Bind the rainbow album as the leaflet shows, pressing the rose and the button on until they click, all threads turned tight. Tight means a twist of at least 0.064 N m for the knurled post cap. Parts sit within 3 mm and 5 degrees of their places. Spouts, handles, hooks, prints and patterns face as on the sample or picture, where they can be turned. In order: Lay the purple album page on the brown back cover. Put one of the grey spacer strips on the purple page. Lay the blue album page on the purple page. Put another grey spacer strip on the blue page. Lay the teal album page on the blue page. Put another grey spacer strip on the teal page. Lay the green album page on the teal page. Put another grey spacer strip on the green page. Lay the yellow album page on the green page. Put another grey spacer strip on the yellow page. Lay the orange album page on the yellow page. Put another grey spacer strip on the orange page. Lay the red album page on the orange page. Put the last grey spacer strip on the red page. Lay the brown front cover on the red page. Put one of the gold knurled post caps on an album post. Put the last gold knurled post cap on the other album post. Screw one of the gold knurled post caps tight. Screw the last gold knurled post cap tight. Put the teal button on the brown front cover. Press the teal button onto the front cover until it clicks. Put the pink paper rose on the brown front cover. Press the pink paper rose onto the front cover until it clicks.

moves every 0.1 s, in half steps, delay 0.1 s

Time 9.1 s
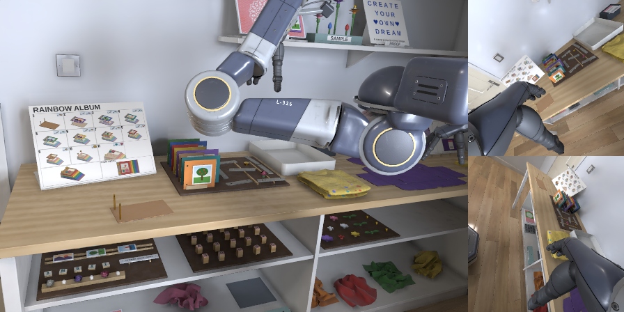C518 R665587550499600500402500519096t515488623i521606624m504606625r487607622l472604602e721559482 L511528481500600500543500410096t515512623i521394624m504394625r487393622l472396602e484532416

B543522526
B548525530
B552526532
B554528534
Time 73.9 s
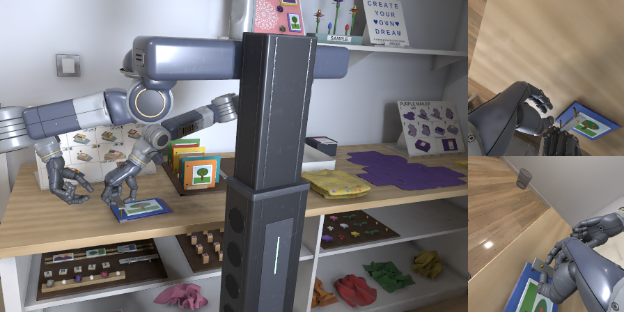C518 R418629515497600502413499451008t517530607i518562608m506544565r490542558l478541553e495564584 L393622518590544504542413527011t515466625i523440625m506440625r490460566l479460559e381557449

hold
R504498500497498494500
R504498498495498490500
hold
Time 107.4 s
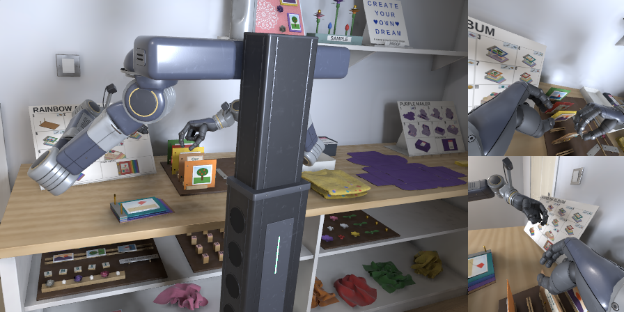C518 R463602598458578453411475537015t515532624i523562625m506563625r490540563l478540557e569593572 L422588589584543532537496407017t515469624i524437625m506437625r490460566l478461560e394589473

R548504612479530508500t500501500i500498500m500498500r500500502l500500502e503494506
R540516613475536510500t500497501i500501501m500501501r500500503l500500502e495498507
R533526614473540513500t500502500i500499500m500499500r500501500e486502505 L500498496
R524536608469544513500t500498500i500501500m500501500r500500501e480506506
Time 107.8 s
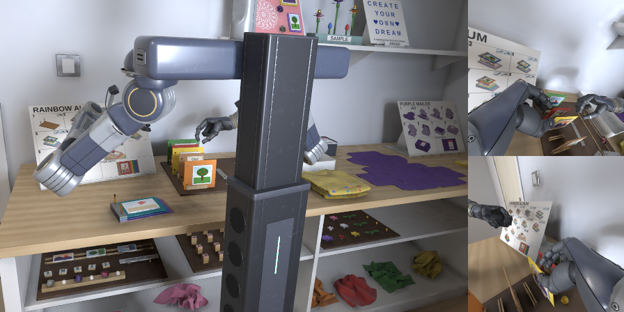C518 R473604624441565453425477562016t515532624i523562626m506563625r490540566l478539559e569593572 L423588590584543533537500407017t515469624i524437625m506437625r490460566l478461560e394590474

R513544601467546513500t500499500i500501500e476508506
R506544584471544511500
R498540564475538510500
R488534543481530508500
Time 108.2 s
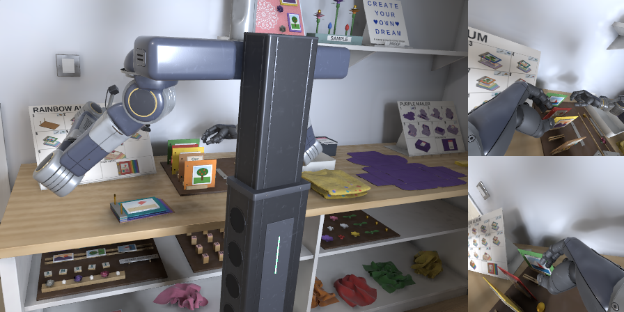C518 R476612644423550461449488585017t515531624i523563625m506564625r490540566l478539559e565594573 L423588590584542533537500407017t515469624i524437625m506437625r490460566l478461560e394590474

R480530524486520505500
R472524507494512503500
R472516497498506500500
R483508493
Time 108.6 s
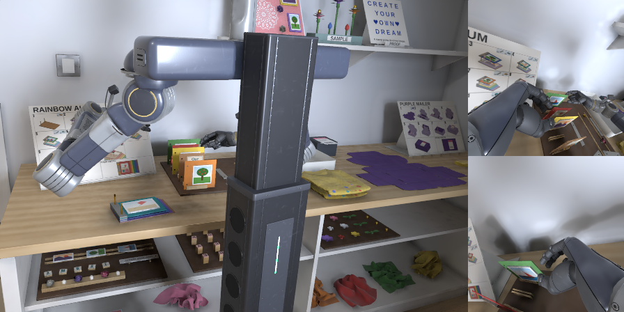C518 R470619651415542469464496593017t515531624i523563625m506564625r490540566l478539559e559597573 L423588590584542533537500407017t515469624i524437625m506437625r490460566l478461560e394590474

R495502494
R500498496
hold
hold
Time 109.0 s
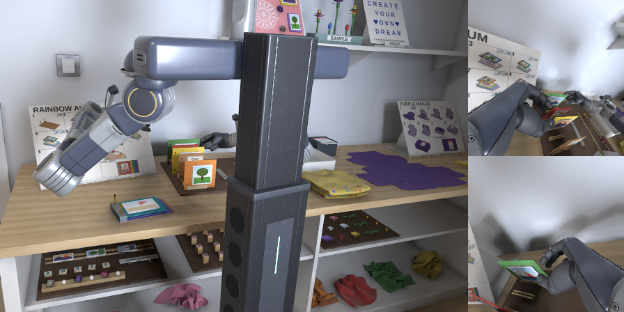C518 R469620651415542469464496593017t515531624i523563625m506564625r490540566l478539559e559597573 L423588590584542533537500407017t515469624i524437625m506437625r490460566l478461560e394590474

hold
R500496498
R498496496
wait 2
R502498498
hold
R493504495
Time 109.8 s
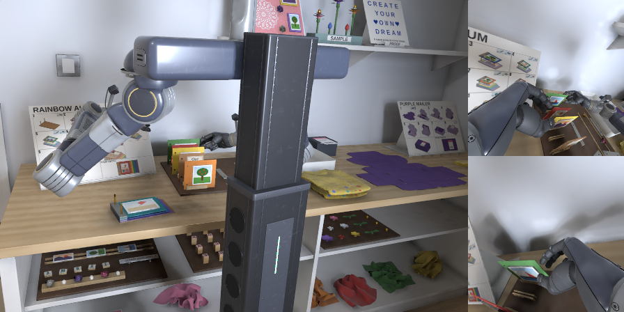C518 R469619650415542469464496593017t515531624i523563625m506564625r490540566l478539559e559597573 L423588590584542533537500407017t515469624i524437625m506437625r490460566l478461560e394590474

R481514488
R472518484500500502500
R473514486
R481508490
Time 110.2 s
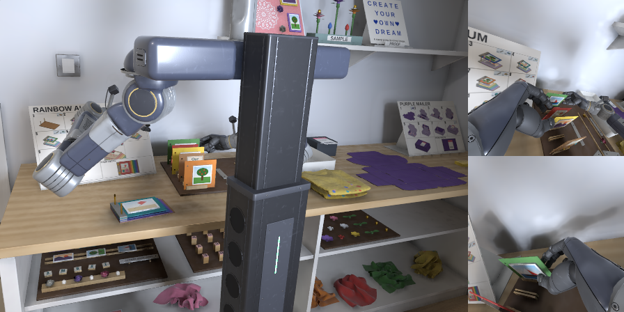C518 R464622648414542469464496593017t515531624i523563625m506564625r490540566l478539559e556599572 L423588590584542533537500407017t515469624i524437625m506437625r490460566l478461560e394590474

R491502495
hold
R502498498
hold
hold
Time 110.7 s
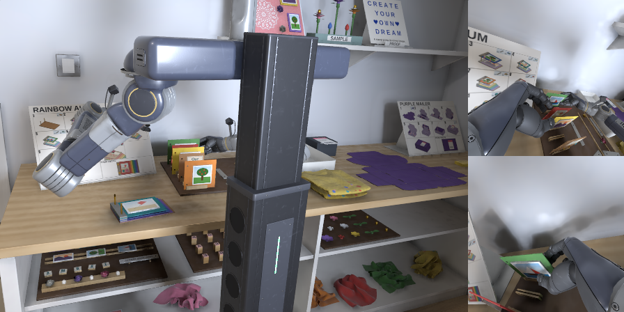C518 R462623648414542469464495593017t515531624i523563625m506564625r490540566l478539559e555599572 L423588590584542533537500407017t515469624i524437625m506437625r490460566l478461560e394590474

Rt500503500i500496500m500497500
Ri500495500m500496500
Rt500503501i500494500m500496501
Rt500503501i500494500m500496501
Rt500504500i500494500m500495500
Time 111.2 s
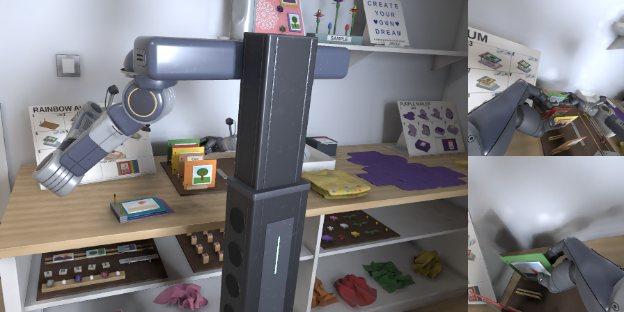C518 R462623648414542469464495593011t515533624i523558626m506560625r490540566l478539559e555599572 L423588590584542533537500407017t515469624i524437625m506437625r490460566l478461560e394590474

Rt500506500m500494500
Rt500506499i500500499m500494499
Rt500501499i500497499m500499499
Rt500508497i499492498m500496497r500500499
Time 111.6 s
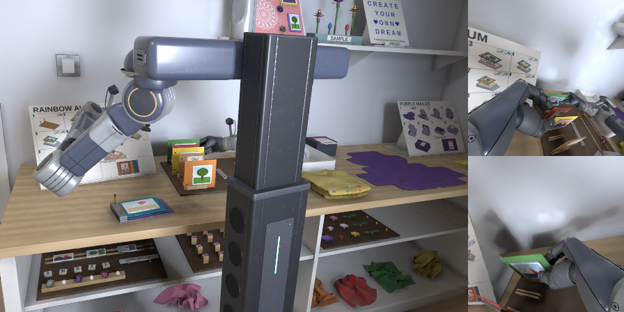C518 R462623648414542469465495593003t515537625i524556626m506555626r490540566l478539559e555599572 L423588590584542533537500407017t515469624i524437625m506437625r490460566l478461560e394590474

Rt501516494i498488496m499492495r500500497l501500497
Rt502521492i496487495m499489495
Rm499490495r500500497
Rr500500497l501501498
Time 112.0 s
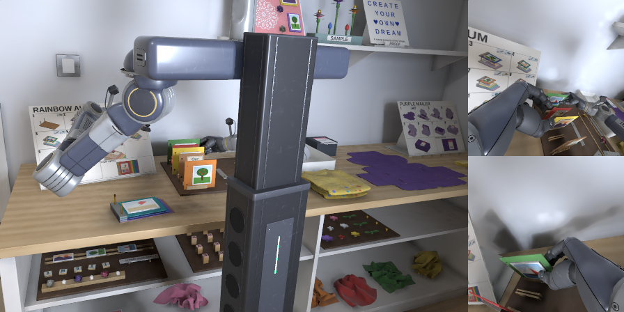C518 R462623648414542469465496593001t515538624i524554626m506554625r490540563l479539557e555599572 L423588590584542533537500407017t515469624i524437625m506437625r490460566l478461560e394590474

R502496498i498487495l501501498
R502490498r500500497l500500498e505492508
R502474498r500500497l500500498e511488509
R502454498e515488511
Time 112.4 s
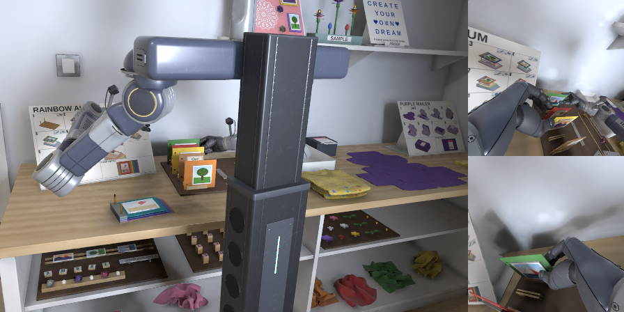C518 R462622647414542469464496593001t515538624i525554626m506554625r490540560l479540554e557598573 L423588590584542533537500407017t515469624i524437625m506437625r490460566l478461560e394590474

R504432498r500501497l500501498e521482514
R502416498
R502410498
R500412498r500501499l500501499 L500500498
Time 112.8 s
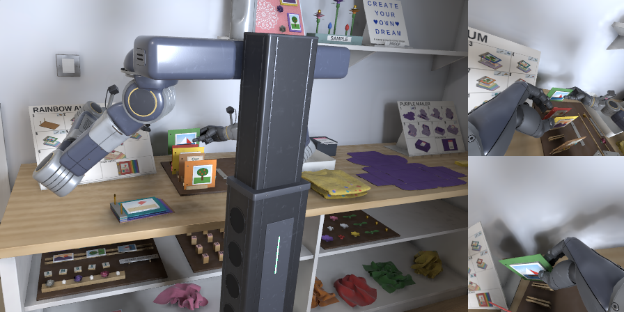C518 R462606647414542470465495593001t515538624i525553626m506554625r490541557l478541552e562593576 L423588590584542533537500407017t515469624i524437625m506437625r490460566l478461560e394590474

R499424492e520470522
R501440486
R502462476t503521492m499491496r499502499
R503480464
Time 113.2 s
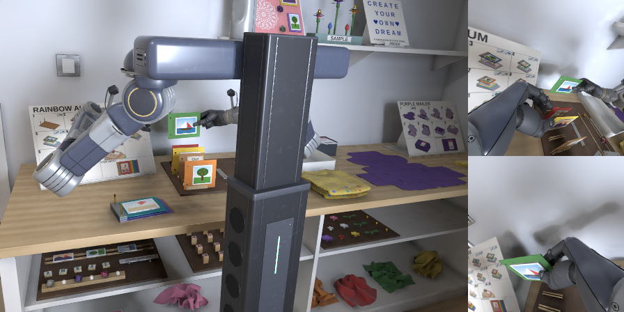C518 R462592645414542469465495593001t515538624i525553626m506554625r490541556l478542551e567589578 L423588590584542533537500407017t515469624i524437625m506437625r490460566l478461560e394590473

R503490444
R503494425498498500500e529514467
R503496405498498498500
R503500397498498498500
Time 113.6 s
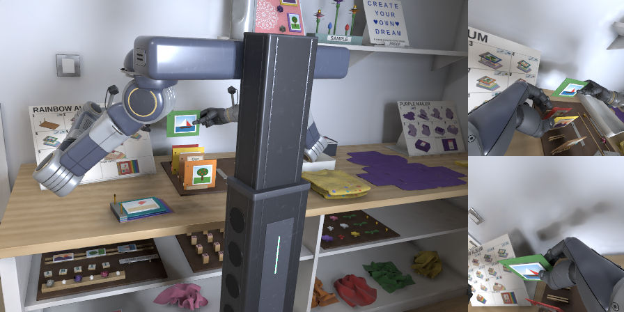C518 R463590632415542469464496593001t515538624i525553626m506555625r490543556l478542551e573592570 L423588590584542533537500407017t515469624i524437625m506437625r490460566l478461560e394590474

R505502403496498498500
R508504417e517522448
R510502435
R510500451498498500500
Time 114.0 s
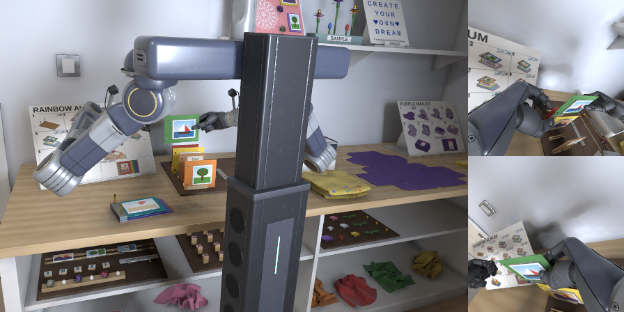C518 R464590614415542468464498593001t515538624i525553626m506555625r490543556l478542551e576597561 L423588590584542533537500407017t515469624i524437625m506437625r490460566l478461560e394590474

R499500466
R486500477
R476500482
R475500486t504521491
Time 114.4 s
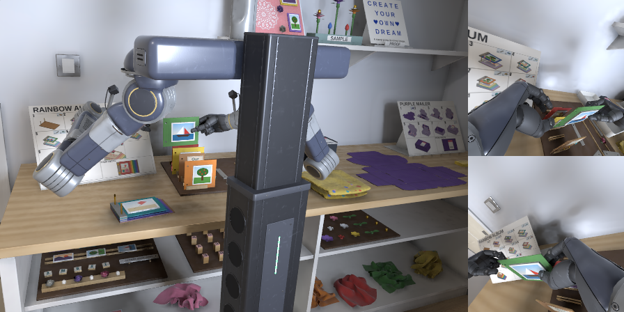C518 R463591606415542467463499593001t515538624i525553626m506555625r490543556l478542551e576600555 L423588590584542533537500407017t515469624i524437625m506437625r490460566l478461560e394590474

R485498491
hold
hold
hold
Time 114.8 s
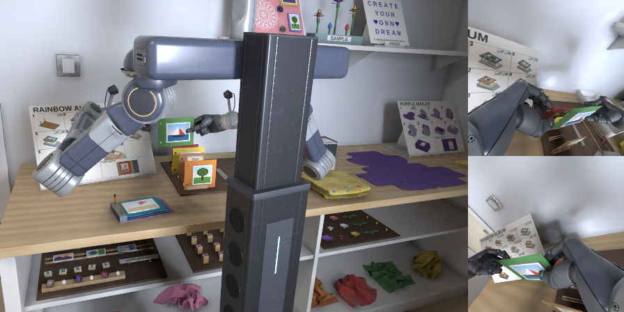C518 R460591604415542467463499593000t515538624i525553626m506555625r490543556l478542551e574601556 L423588590584542533537500407017t515469624i524437625m506437625r490460566l478461560e394590474

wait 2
R502500500
hold
Ri496487494
R502500498
hold
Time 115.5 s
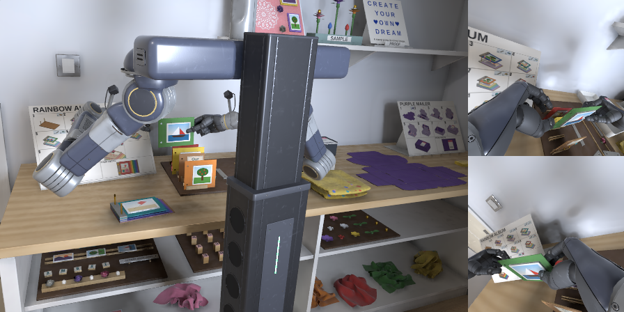C518 R460591604415542467463499593000t515538624i525553626m506555625r490543556l478542551e574601556 L423588590584542533537500407017t515469624i524437625m506437625r490460566l478461560e394590474

L504500498
L518504496502496500500
L534508497506492499500
L540508500508490501500
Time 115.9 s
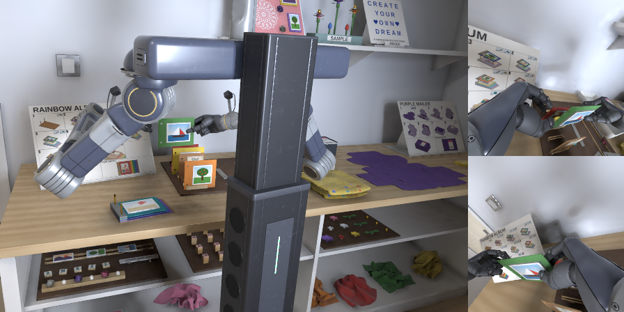C518 R460591604415542467463499593000t515538624i524553626m506555625r490543556l478542551e574601556 L426589590583542537539502408017t515469624i524437625m506437625r490460566l478461560e397593472

L541508504
L535508507502496500500
L527508510
L514502505
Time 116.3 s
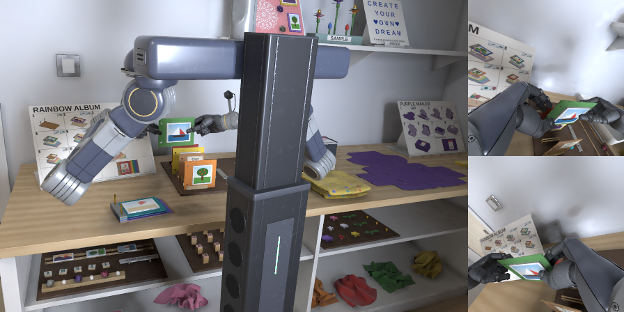C518 R460591604415542467463499593000t515538624i524553626m506555625r490543556l478542551e574601556 L433591592582541541543504410017t515469624i524437625m506437625r490460566l478461560e399595472

L506500499
hold
hold
Lt500495500i500503500m500503500
Li500504500m500504500
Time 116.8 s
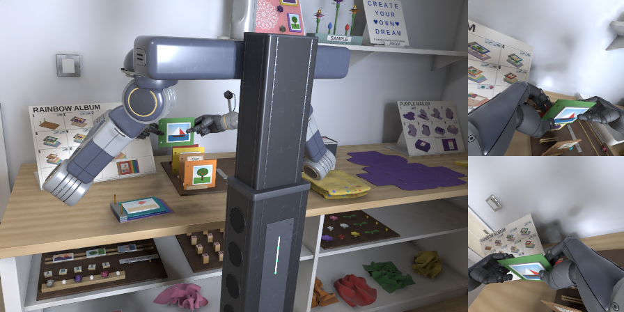C518 R460591604415542467463499593000t515538624i524553626m506555625r490543556l478542551e574601556 L434591592582541541543504410016t515468624i524438625m506437625r490460566l478461560e400596473

Lt500495500m500504500
Lt500495500i500504500m500504500
Lt500496500i500504500m500504500
Lt500496500i500504500m500504500
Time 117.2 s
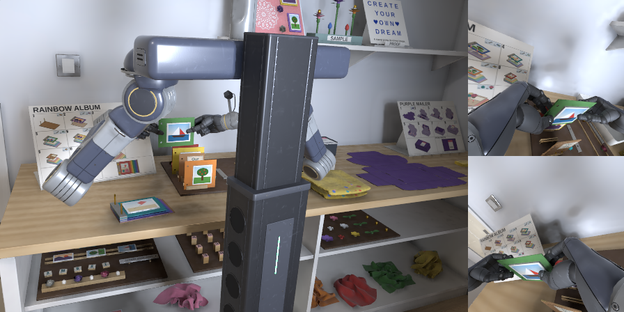C518 R460591604415542467463499593000t515538624i524553626m506555625r490543556l478542551e574601556 L434591592582541541543504410004t515462624i524443625m506443625r490460566l478461560e400596473

Rt505520491 Lt500495500i499505500m500504500
Li499505500m500505500
Lt500499500i500502500m500505500
Lt501492497i499502498m500502498l501500499
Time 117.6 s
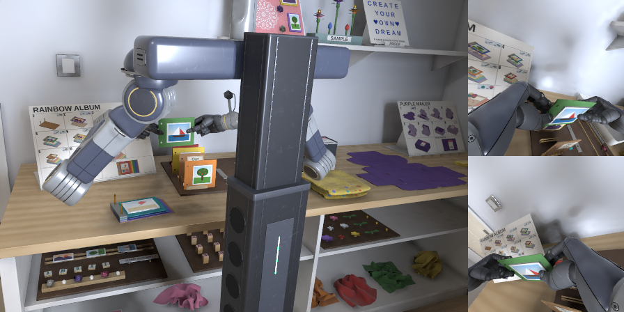C518 R460591604415542467463499593001t516538624i524553626m506554625r490543556l478542551e574601556 L434591592582541541543504410000t515461625i524446626m506447626r490460566l478461560e400596473

Lt502484494i499505498m500504497r500499498l501500497
Lt503478491i498508497m499506496r500500497
Lt502481492i498509497m499508496l501500497
Lr500500497l501500497
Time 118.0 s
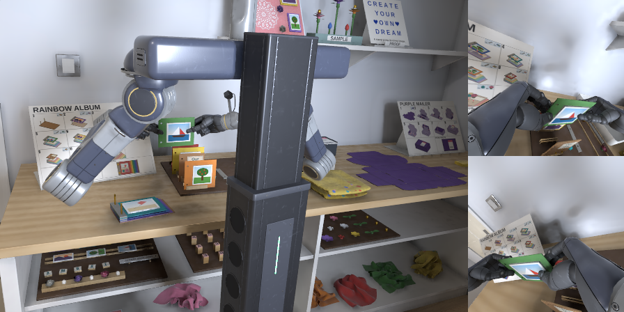C518 R460591604415542467463499593001t516538624i524553626m506554625r490543556l478542551e574601556 L434591592582541541543504410000t515458624i524446626m506446625r490460563l479461557e400596473

Li498510496m500509496r500500497
Lr500500497l500500498
Lr500500497l500500498
hold
R500498498500500498500 Li497509496r499499498l500499498
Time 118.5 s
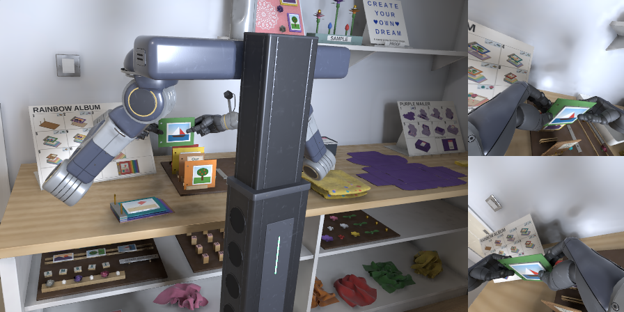C518 R460591604415542467463499593001t516538624i524553626m506554625r490543556l478542551e574601556 L434591592582541541543504410000t515458624i525446625m507446625r491460559l479461554e400596473

hold
R500500498500500500500
R502500498t503516495i497490496m500494497 Lt502482493r500499499l500499499
Rt501505499i499497499m500498499
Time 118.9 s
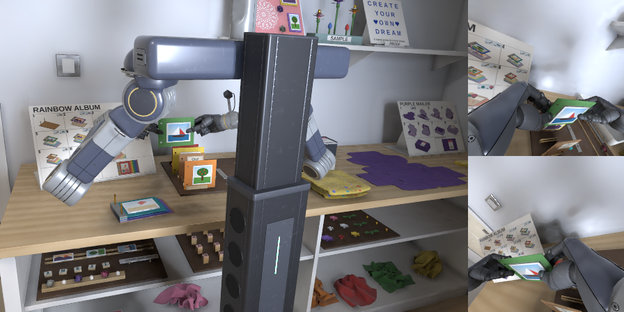C518 R460591604416542467463500593001t516538624i524553626m506554625r490543556l478542551e574601556 L434591592582541541543504410000t515458624i524446625m507446625r490460558l479460552e400596473

Rt500499500i500501500m500501500
Rt500498500i500502500m500502500 Lr500499499l500499499
Rt500497500i500503500m500503500
Rt500496500i500504500m500504500
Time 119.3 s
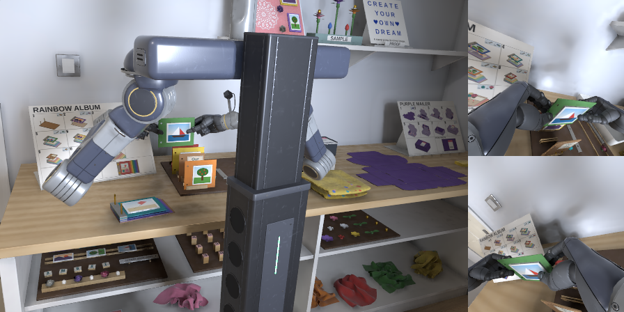C518 R460591604416542467463500593005t515535624i524555626m506556625r490543556l478542551e574600556 L434591592582541541543504410000t515458624i524446625m507446625r490459556l478458551e400596473

Rt500492500i500510500m500508500r500498504l501498503 Lr500498499
Rr500499504l500499503
Rt500497500r500498507l501498505
Ri499502500m500502500l500499503
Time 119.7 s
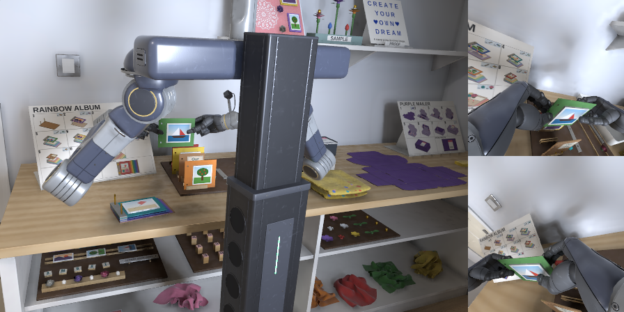C518 R460591604416542467463500593021t515528624i524564626m506564625r490541559l478541554e574600556 L434591592582541541543504410000t515458624i524446625m507446625r490457556l478458551e400596473

R502498498t500501500r500500504
R512492503r500500502l500500502e511492505
R525486508r500500502e518488504
R537482513e522486500
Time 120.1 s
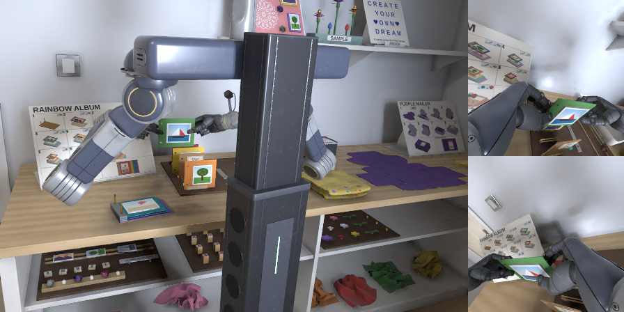C518 R462590605416542467463500593021t515529624i523565626m506565625r490541564l478540557e576599557 L434591592582541541543504410000t515458624i524446625m507446625r490457555l478458551e400596473

R546478516r500500501l501500501e526484498
R541478514r500500501l501500501
R531482509
R516490505l500500501
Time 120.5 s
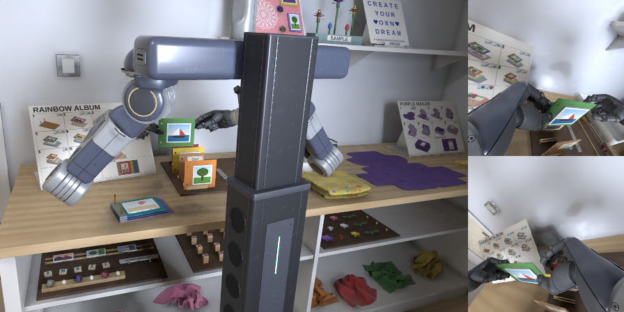C518 R470586608416542467463500593021t515529624i523565626m506565625r490540566l479539559e581596556 L434591592582541541543504410000t515458624i524446625m507446625r490457555l478458551e400596473

hold
hold
hold
hold
Li498508497m498509495
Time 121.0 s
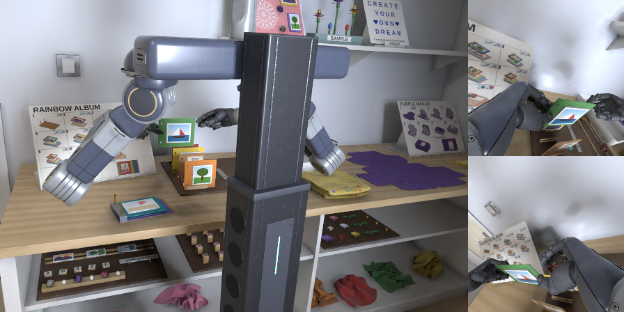C518 R472585609416542467463500593021t515529624i523565626m506565625r490540566l478539559e581596556 L434591592582541541543504410000t515458624i524446625m507446625r490457555l478458551e400596473

Rt500496501i500506501m500496498
Rt499484502i498519502m499485486
Rt500470501i497532500m499479468
Rt500465498i493532497m499486460
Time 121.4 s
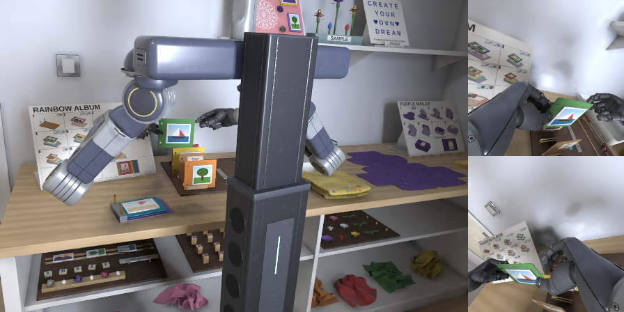C518 R472585609416542467463500593038t514514626i522584628m505549609r490540566l478539559e581596556 L434591592582541541543504410000t515458624i523446625m505447625r490457555l478458551e400596473

Rt501474497i494522496m501494466
Ri495510497m501500482
Rm501500492
Ri499500500
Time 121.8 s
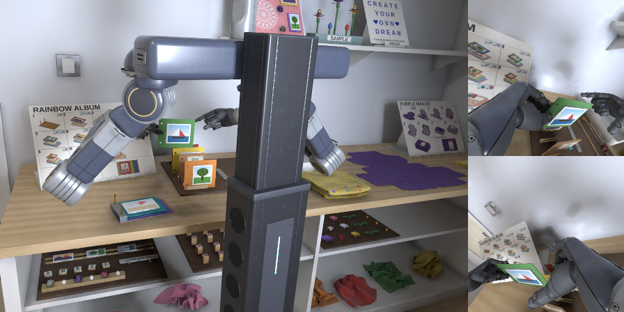C518 R472585609416542467463500593071t515489623i516606624m506544576r490540566l478539559e581596556 L434591592582541541543504410000t515458624i523446625m505447625r490457555l478458551e400596473

R502500498502498500500t500508501i500496501 L500498496e492494499
R506502499510488495500t500515501i500488502 L492500481491500495500
R508504503521476490500t500515498i500489501 L484502461479498490500
R512508505533462487500t500512493i500486495 L476506440468496485500
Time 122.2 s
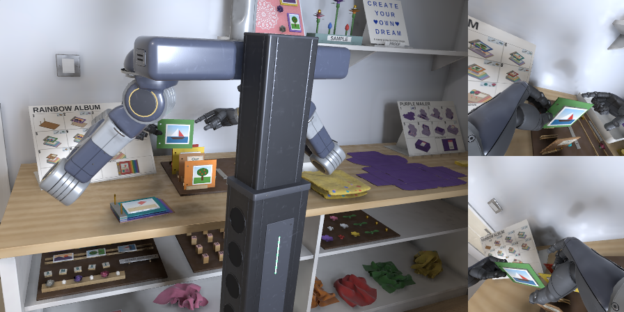C518 R473586609421548463455494589052t516502624i515595625m506544574r490540566l478539559e582594559 L433591588583541538544495410000t515458624i523446625m505447625r490457555l478458551e398594470

R517514507541450482500t500512486i500488490 L471510422458494482500t501482493m500508496
R519520508548440480500t500510485i500487483 L466514409448494477500e477466448
R521530510554434477500t501512489i501489487 L463520399441494473500e477460446
R523546514558432477500t500505495i501490493 L466528395439494471500e483464447
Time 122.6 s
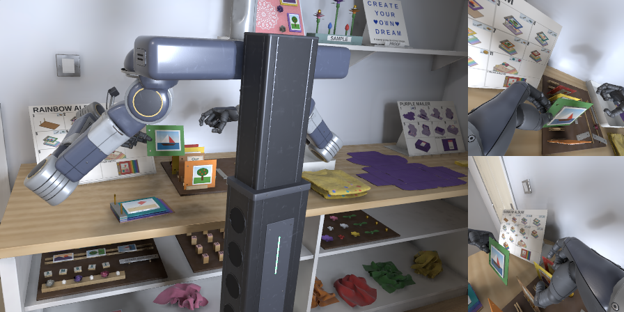C518 R477591611445570455424479561032t516514610i515579612m506544574r490540566l478539559e581588568 L426594572587539529545462419000t515458624i523446625m506447625r490457555l478458551e395590461

R528562516558432477500i501497498 L470534394439494469500e487468451
R533578513556432475500t500501499 L474540394437494470500e490470455
R539588510554434475500t500503499i500498499m500500498r500500499l501500499 L474546394437494472500e494472460
R539588508550440479500i500497500m500499500r500499500l501500500 L477548398439494471500e497474466
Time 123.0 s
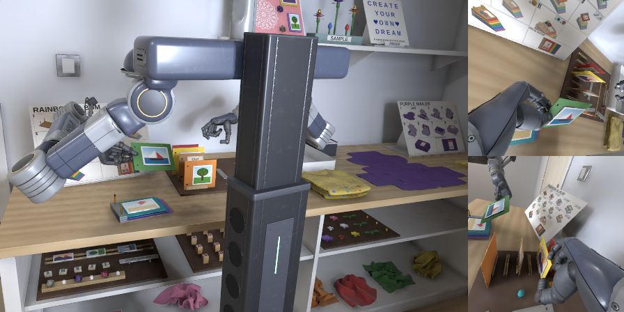C518 R485607615481594471402482505025t516519606i517574607m506544574r490540566l478539559e577580579 L420602548594530519535421450000t515458624i523446625m506447625r490457555l478458551e393584449

R535582507543448482500t500501500i500499500r500500499 L479548402441494471500e495476472
R527572506533460487500t500502500i500497500m500500498r500500498l500500498 L480542413448496477500
R518562504523474492500t500498500i500499500m500501500r500501500l500500501 L483536427456496480500
R510550501514486495500t500501500i500497500m500500499r500500499l500500499 L487534443466496485500
